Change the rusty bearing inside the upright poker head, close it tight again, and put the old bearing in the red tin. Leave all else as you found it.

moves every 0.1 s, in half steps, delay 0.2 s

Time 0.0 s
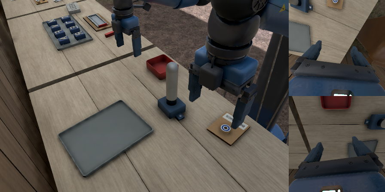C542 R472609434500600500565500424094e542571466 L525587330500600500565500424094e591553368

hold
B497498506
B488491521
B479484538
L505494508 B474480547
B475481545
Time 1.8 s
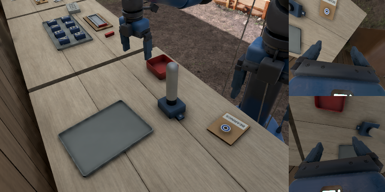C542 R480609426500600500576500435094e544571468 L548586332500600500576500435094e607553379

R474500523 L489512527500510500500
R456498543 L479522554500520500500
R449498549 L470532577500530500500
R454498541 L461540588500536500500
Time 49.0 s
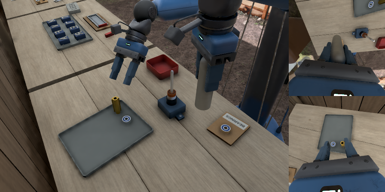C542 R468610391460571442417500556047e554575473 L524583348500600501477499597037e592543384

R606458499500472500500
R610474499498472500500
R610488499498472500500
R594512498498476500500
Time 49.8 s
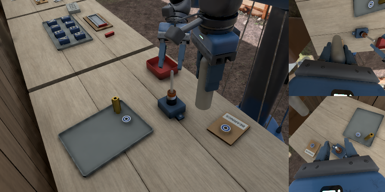C542 R508606391482571432403499526047e573579487 L524583348500600501477499597037e592543384

R500588500500500500500
R500566502
R502542502
R502520502
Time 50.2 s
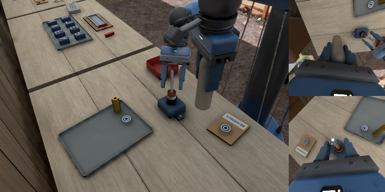C542 R508624390483571431403500525047e574579488 L524583348500600501477499597037e592543384

hold
hold
hold
hold
R500500500500500500481
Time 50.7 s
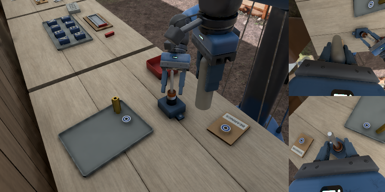C542 R508628391483571431403500525047e574579488 L524583348500600501477499597037e592543384

hold
hold
hold
hold
R502498502500500500497
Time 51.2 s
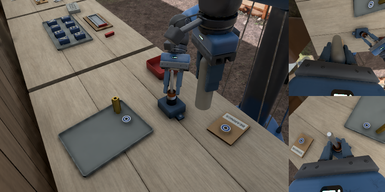C542 R508628390482571431403500525028e574579488 L524583348500600501477499597037e592543384

hold
R502498502500500500490
R502504502500500500490
R502512502
R502518502
hold
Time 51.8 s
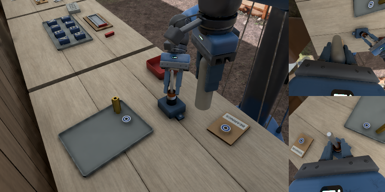C542 R508628390482570431403500525028e574579488 L524583348500600501477499597037e592543384

hold
hold
R502510502
R502494502
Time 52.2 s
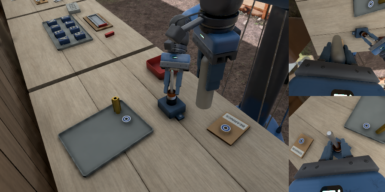C542 R508628390482569430403500525028e574579488 L524583349500600501477499597037e592543384

R502476502
R502458502
R502444502
R502440502
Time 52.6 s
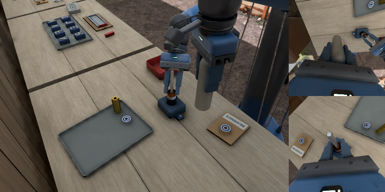C542 R508628390483571432403500525028e574579488 L523583348500600501477499597037e592543384

R502442502
R502438504
R502442504
R502448504
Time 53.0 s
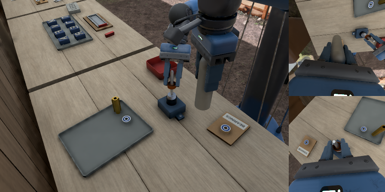C542 R508616390483571432403500525028e574579488 L524583348500600501477499597037e592543384

R502450504
R502448504
R502448504
R502450504
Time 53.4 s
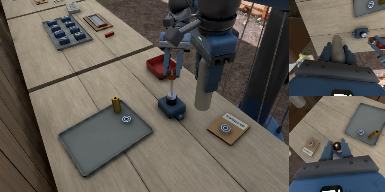C542 R508608390483571432403500525028e574579488 L523583348500600501477499597037e592543384

R502454520500496500500
R501464544506490499500
R497476573508486501500
R494494597510480501500
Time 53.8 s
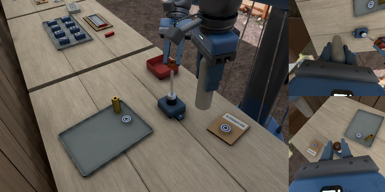C542 R508596393484571431403500523028e573579487 L524583348500600501477499597037e592543384

R493514609512476499500
R495528611512476499500
R495538609510476499500
R495550605510476499500
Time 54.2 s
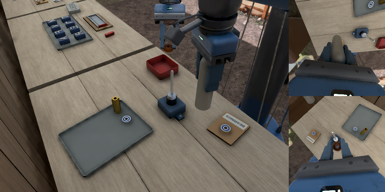C542 R507596414494576435400498508028e576579489 L524583348500600501477499597037e592543384

R494560597508478499500
R495570591508480499500
R496582581506482497500
R497592569506484497500
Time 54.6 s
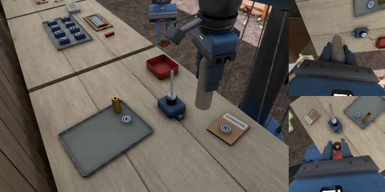C542 R505605433503579438400498493028e578579489 L524583348500600501477499597037e592543384

R499588548504488500500
R501572526
R501548512502498500500
R502522504
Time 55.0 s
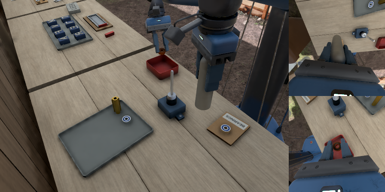C542 R504625449511580442402500480028e577579489 L524583348500600501477499597037e592543384

hold
hold
hold
R504520502
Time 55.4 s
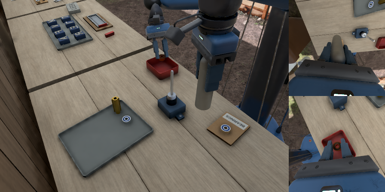C542 R504630449512581442402500480028e577579489 L524583348500600501477499597037e592543384

R506542503
R504552504
R500552502
R500544500
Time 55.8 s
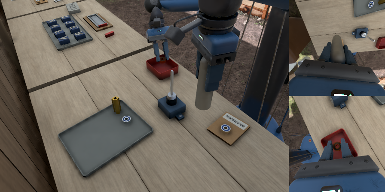C542 R505636450512581442402500480028e577579489 L524583348500600501477499597037e592543384

R500530500
R500514502
hold
R502500502
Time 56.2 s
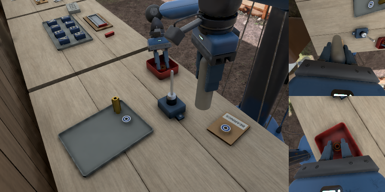C542 R505644449512581442402500480028e576579488 L524583348500600501477499597037e592543384

hold
R502508498500500500510
R502508498500500500508
hold
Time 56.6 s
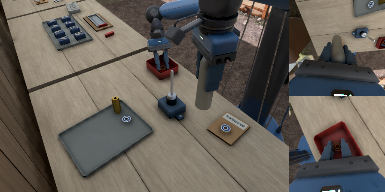C542 R505645450512581442402500480028e576579488 L524583348500600501477499597037e592543384

hold
hold
hold
R500498500
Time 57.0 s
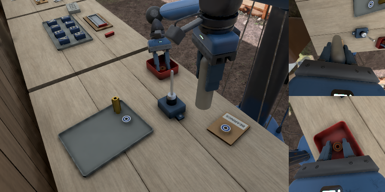C542 R505645449512581442402500480035e576579488 L524583349500600501477499597037e592543384

R500474500
R500446498500500500511
R503432494
R510430483
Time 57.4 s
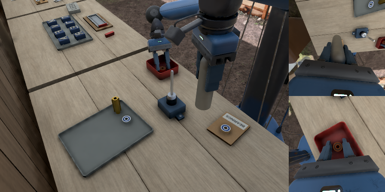C542 R505643449512581442402500480036e576579488 L524583348500600501477499597037e592543384

R526442455498504500500
R539460428496506500500
R547476413494506499500
R549484407494506499500
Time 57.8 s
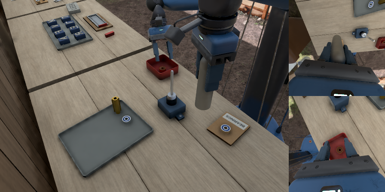C542 R509628442510581442402500482047e582579490 L524583348500600501477499597037e592543384

R551488404494506501500
R551492406494508501500
R551496406492508499500
R551498404492506499500
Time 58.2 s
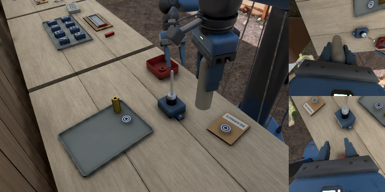C542 R519625421508579439401499486047e586578495 L524583348500600501477499597037e592543384

R549500405494506499500
R549502405494506501500
R549504405494506501500
R551506406494506499500
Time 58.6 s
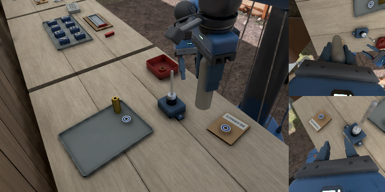C542 R530625400505576435400499491047e581578496 L524583348500600501477499597037e592543384

R551510404494506499500
R549514407494506499500
R547520409494506499500
R546528415494506499500
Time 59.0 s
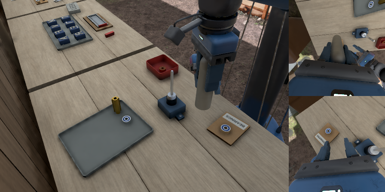C542 R541627380502573432400500496047e575579489 L524583348500600501477499597037e592543384

R534534436496504500500
R520534462496502500500
R508522483498502500500
hold
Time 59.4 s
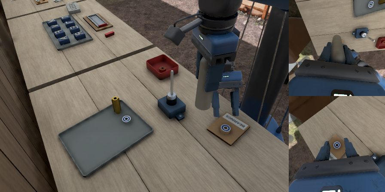C542 R549633363500571430400500500047e572579480 L524583348500600501477499597037e592543384

R500500502
hold
R502502502
R500520500
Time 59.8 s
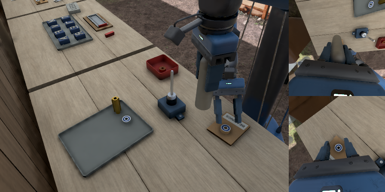C542 R550635362500571429400500500047e572579479 L524583348500600501477499597037e592543384

R500538500
R500538500
R500530500
R500516502
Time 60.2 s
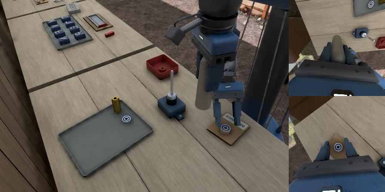C542 R550641362500571429400500500047e571578478 L524583348500600501477499597037e592543384

R500504502
hold
R500498502500500500460
R500498502500500500460
R502500500500500500460
